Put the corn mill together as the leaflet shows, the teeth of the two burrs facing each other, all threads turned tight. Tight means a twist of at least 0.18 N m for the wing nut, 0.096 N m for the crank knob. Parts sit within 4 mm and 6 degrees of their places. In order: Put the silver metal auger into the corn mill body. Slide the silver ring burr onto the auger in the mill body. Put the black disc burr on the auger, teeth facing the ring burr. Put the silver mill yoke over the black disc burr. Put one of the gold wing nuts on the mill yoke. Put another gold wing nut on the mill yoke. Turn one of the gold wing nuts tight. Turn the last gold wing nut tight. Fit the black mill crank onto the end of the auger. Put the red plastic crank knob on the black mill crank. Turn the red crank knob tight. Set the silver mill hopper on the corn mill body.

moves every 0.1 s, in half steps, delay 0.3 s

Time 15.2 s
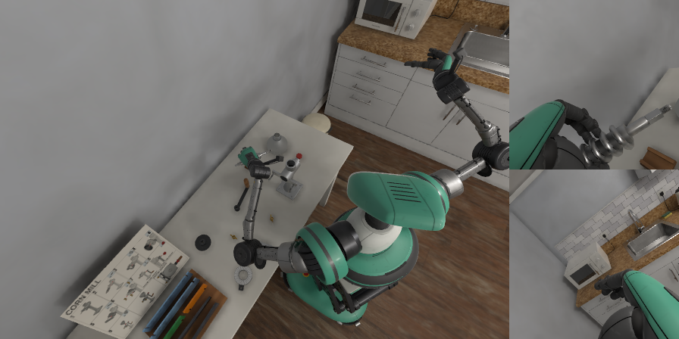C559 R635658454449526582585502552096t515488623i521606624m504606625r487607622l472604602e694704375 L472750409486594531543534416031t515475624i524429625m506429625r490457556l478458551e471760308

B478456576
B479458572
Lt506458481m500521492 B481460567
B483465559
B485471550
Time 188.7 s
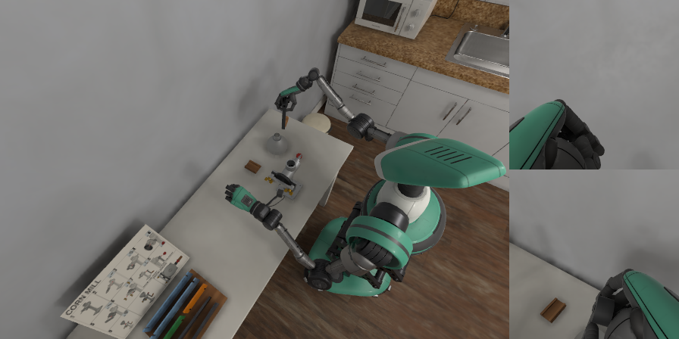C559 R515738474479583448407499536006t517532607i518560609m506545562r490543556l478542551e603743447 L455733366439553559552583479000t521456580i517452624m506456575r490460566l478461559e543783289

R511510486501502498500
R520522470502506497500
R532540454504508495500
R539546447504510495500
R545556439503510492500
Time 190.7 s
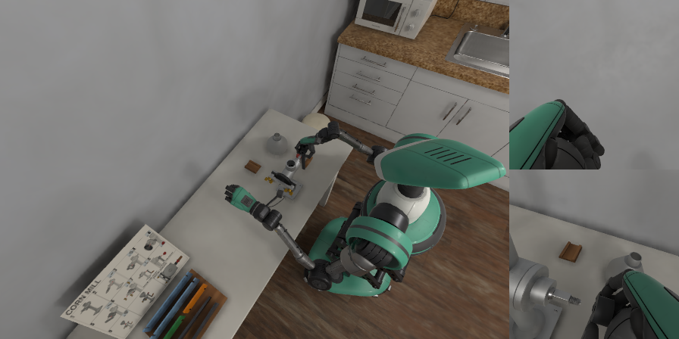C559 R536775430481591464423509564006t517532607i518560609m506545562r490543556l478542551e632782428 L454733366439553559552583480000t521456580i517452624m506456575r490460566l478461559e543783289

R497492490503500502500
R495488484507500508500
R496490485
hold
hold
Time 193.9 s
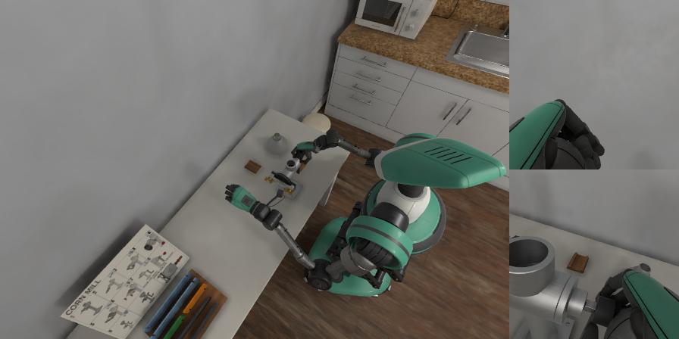C559 R530774422475592470424500564006t517532607i519560609m506545562r490543556l478542551e629783425 L455733366439553559552583479000t521456580i517452624m506456575r490460566l478461559e543783289

R495496484
R495496484504498498500
R500498497501500498500
hold
R498498496
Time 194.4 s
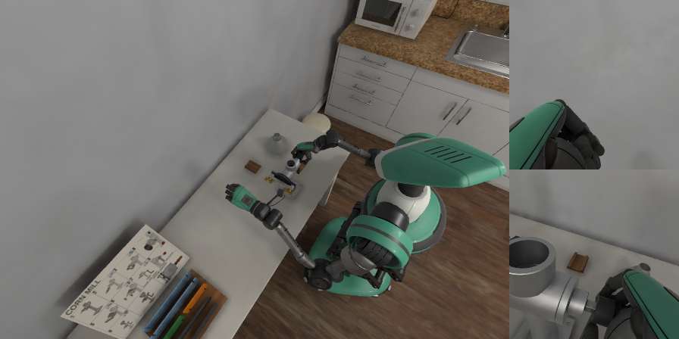C559 R530774422475592470424500565006t518532607i519560609m506546562r490543556l478542551e628783425 L455733367439553559552583479000t521456580i517452624m506456575r490460566l478461559e543783289

hold
R499496494503498500500
hold
R500498497500500500500
hold
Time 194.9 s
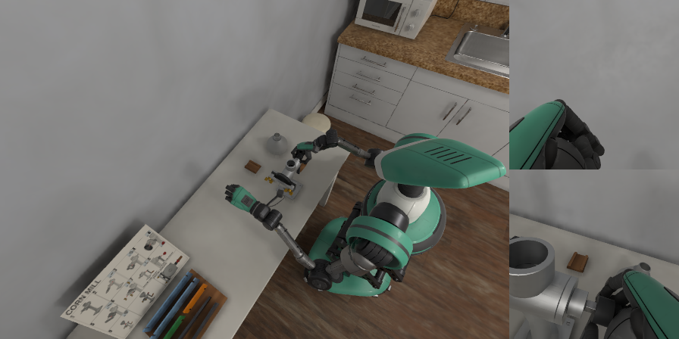C559 R530774422475592470424501565006t518532607i519560609m506546562r490543556l478542551e628783425 L455733366439553559552583479000t521456580i517452624m506456575r490460566l478461559e543783289

hold
hold
Rt502515493i503484489
Rt501506497i501493496
Rt500499500i500501500
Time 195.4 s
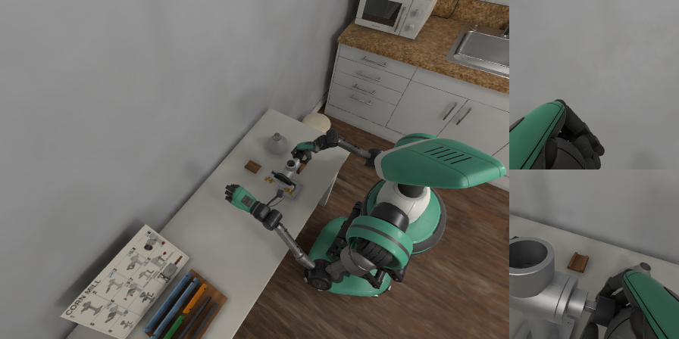C559 R530774422474592469424501565006t517532607i519560609m506545562r490543556l478542551e628783425 L455733366439553559552583479000t521456580i517452624m506456575r490460566l478461559e543783289

hold
Rt500498500i500502500
R500500497t500497500i500502500
Rt500495500i500506499m500500501r500500501l500500501
Rt499492500i499508499m500498504r500500503l500498504
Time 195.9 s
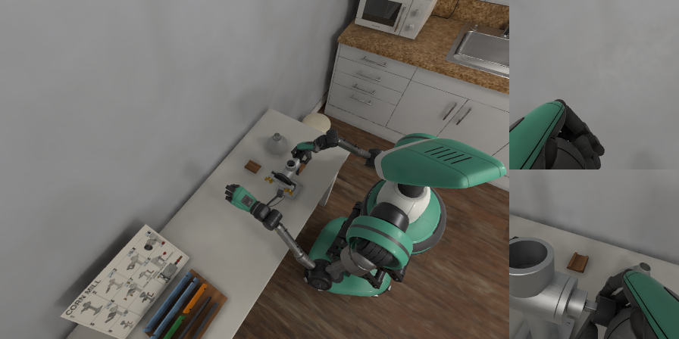C559 R530774422474592469424501565008t518530607i518561609m506545562r490543556l478542551e628783425 L455733366439553559552583479000t521456580i517452624m506456575r490460566l478461559e543783289

Rt500496499m500498510r500499504l500499503
Rt500499499m500499508r500498507l501498505
Rm500498509l500500503
Rt500501500m500501508r500500503l500500503
Ri500499500m500501508r500500502l500500502
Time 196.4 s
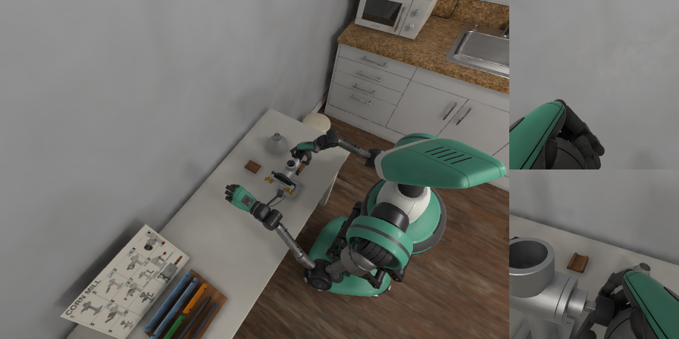C559 R530774422474592469424500565018t517523607i518570608m506543568r490542559l478541554e628783425 L455733366439553559552583479000t521456580i517452624m506456575r490460566l478461559e543783289

Rm500503507r500500502
hold
Rm500501503r500499501l501500501
Rm500501502
hold
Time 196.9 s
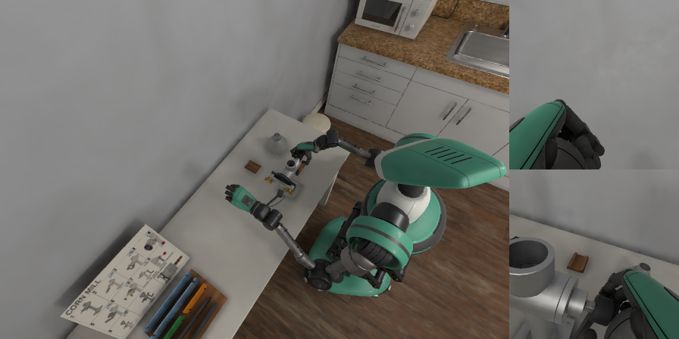C559 R530774422474592470424500565017t517524607i517569608m506544579r490541565l478540558e628783425 L455733366439553559552583479000t521456580i517452624m506456575r490460566l478461559e543783289

R504500505501500498500l500499501
R513500517504498498500m500500499
R518498526499498502500m500500498
R516494522487496510500m500499494
R512490514478496516500
R507488508473494520500m500499496
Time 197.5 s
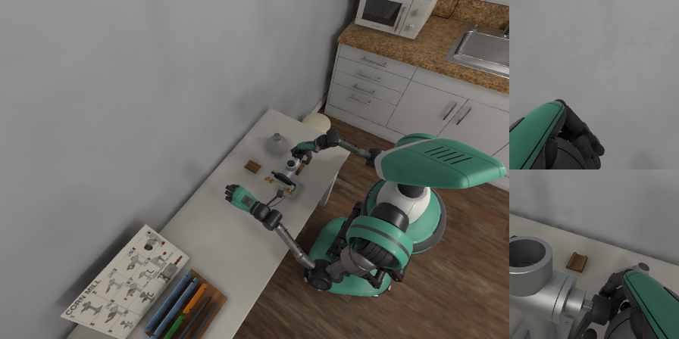C559 R531774423475592470424500565018t517525607i517569608m506545581r490540566l479539559e629783425 L454733366439553559552583480000t521456580i517452624m506456575r490460566l478461559e543783289

R504488505473494520500
R504490505473496520500
R505490504475496521500
R503490502473496523500
R503492502477496518500
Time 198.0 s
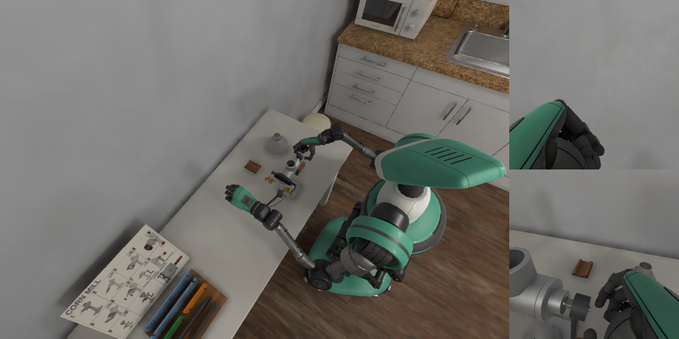C559 R534771426465582454421500561017t517525607i517569608m506544575r490540566l479539559e636786423 L455733366439553559552583479000t521456580i517452624m506456575r490460566l478461559e543783289

R500494503487498510500
hold
hold
hold
R501496498498500499500t500505500i500495500
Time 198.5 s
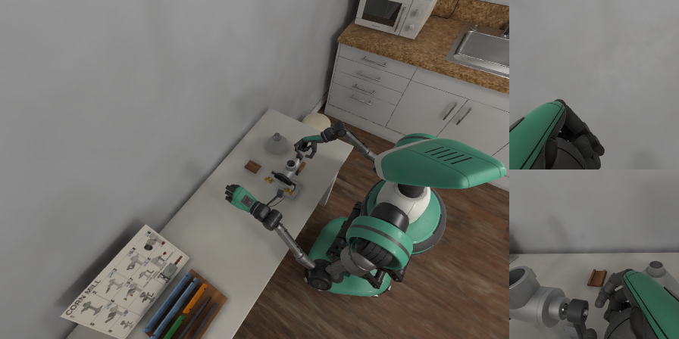C559 R534768426455565439419499559017t517525607i517569608m506544574r490540566l479539559e640788417 L455733366439553559552583479000t521456580i517452624m506456575r490460566l478461559e543783289

R501494498497500500500
R498494499i500495500
R497496498t500502500i500495500
Rt500501500
R500498497t500502500i500497500
Rt500503500
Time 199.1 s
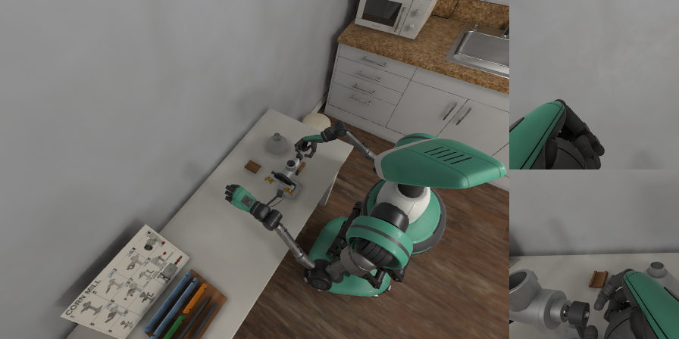C559 R534767426454564438419499559010t517529607i517565608m506544574r490540566l479539559e640788417 L455733366439553559552583479000t521456580i517452624m506456575r490460566l478461559e543783289

Rt500502499i500499499
Rt501503498i501495498m500500499r500500499l500500499
Rt500501500i500499500m500499500r500501500l501500500
R496500495t501504498i501495498m500500499r500501499l500500499
R494498491t500500501i500502501m500500501r500500501l500500501
R493498490
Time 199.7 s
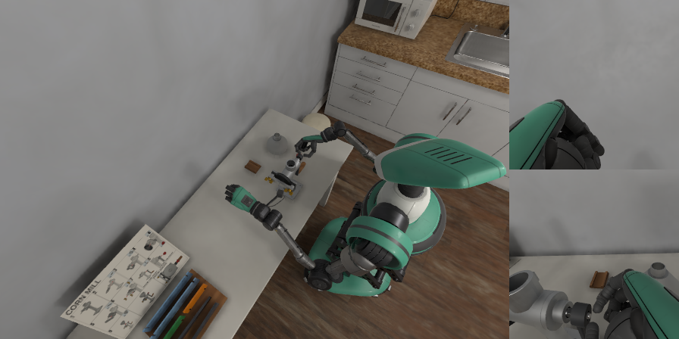C559 R534767425454564438419499559004t517533606i518560607m506544574r490540566l479539559e639788417 L455733366439553559552583479000t521456580i517452624m506456575r490460566l478461559e543783289

R493498490
R491500488
R492500487t500499501i499501501
R492500487
R492500487499500502500
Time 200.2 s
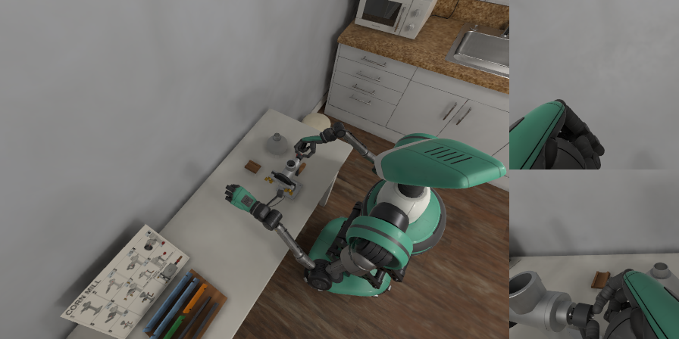C559 R532767424454564438419499559002t518534606i519559607m506543574r490540566l478539560e638788417 L455733366439553559552583479000t521456580i517452624m506456575r490460566l478461559e543783289

R492500487i499501501
R500500500500500500500i499502501
R500500500t501499501
hold
hold
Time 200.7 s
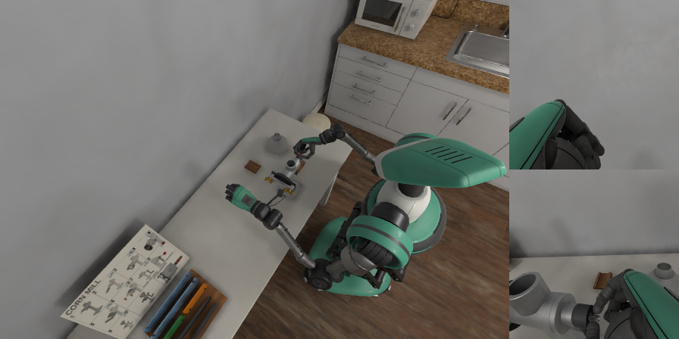C559 R531767423454564438419499559002t517534606i518559607m506543574r490540566l478539560e638789416 L455733367439553559552583479000t521456580i517452624m506456575r490460566l478461559e543783289

hold
Ri500500501
Ri500500501
R503500500i500499500
R510498513498498499500t501500500i499500500
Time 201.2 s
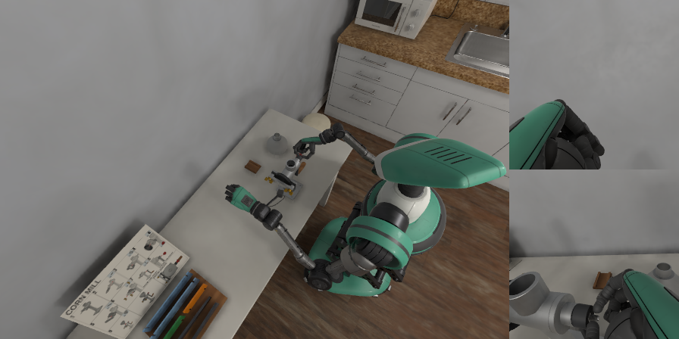C559 R531767423454564439419499559003t517534606i518561608m506544574r490540566l478539560e638789416 L455733366439553559552583479000t521456580i517452624m506456575r490460566l478461559e543783289

R521496528i500500499
R533482547
R540470557t500501500
R540454560
R536452552
R523466532
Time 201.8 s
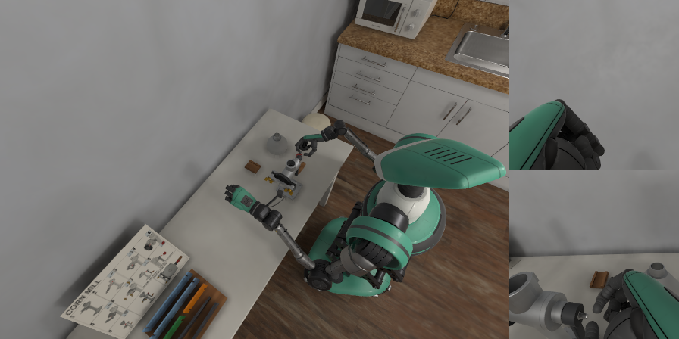C559 R535766428455564438419500559004t518533607i518560608m506543574r490540566l478539560e640788418 L454733366439553559552583480000t521456580i517452624m506456575r490460566l478461559e543783289

hold
hold
hold
Rt500498502i500502503m500500501
Rt500490510i499512513m499501513
